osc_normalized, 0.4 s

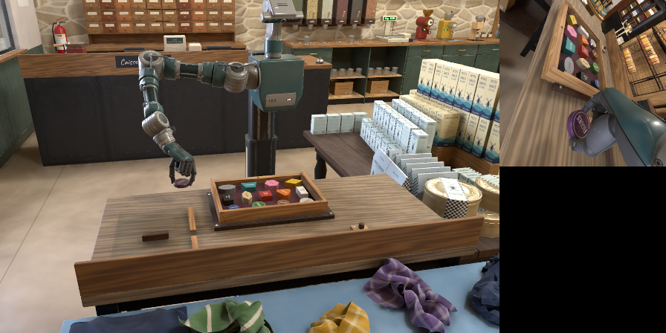R 361 -447 85, 23 -14 -96, 52 86 0, 32, tips 15 14 124, 14 78 125, 6 43 64, -10 41 57, -21 40 52. Base. Camera 1646 -576 699, -88 26 -40, 28 96 1

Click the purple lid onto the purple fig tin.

[0.244, 0.541, 0.003, -0.003, 0.002, 0.392, 0.64, 0.000, 0.000, 0.000, 0.000, 0.000, 0.000, 0.000, 0.000, 0.000, 0.003, 0.010, -0.005, 0.000, 0.000, 0.000, 0.000, 0.000, 0.000]
